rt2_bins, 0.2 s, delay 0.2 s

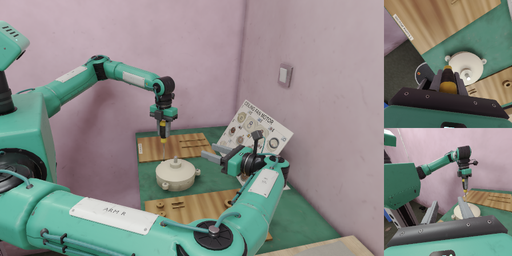R 590 -162 263, -42 91 -3, 91 42 1, 50. L 562 169 189, -2 1 -100, 57 -82 -1, 29. Base. Camera 207 -744 651, 43 80 -41, 88 -47 2

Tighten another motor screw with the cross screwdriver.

0 128 128 128 128 128 128 138 128 128 130 129 129 118 211 128 128 128
